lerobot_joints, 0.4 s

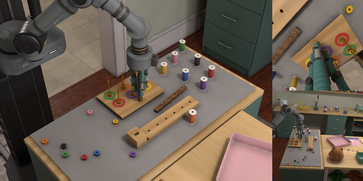R joints 0 -44 41 94 -14 52 29, 505 284 89, 0 0 -100, 2 -100 0, 25. Torso joints 811. Camera 1376 -485 1136, -56 48 -67, 66 75 -2
{"j1.pos": -0.1, "j2.pos": -44.5, "j3.pos": 40.6, "j4.pos": 94.3, "j5.pos": -13.6, "j6.pos": 52.4, "j7.pos": 29.5, "grip.pos": 19, "t1.pos": 811.2}

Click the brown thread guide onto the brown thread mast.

{"j1.pos": -3.0, "j2.pos": -40.6, "j3.pos": 32.0, "j4.pos": 89.1, "j5.pos": -18.9, "j6.pos": 69.1, "j7.pos": 23.5, "grip.pos": 19, "t1.pos": 811.1}
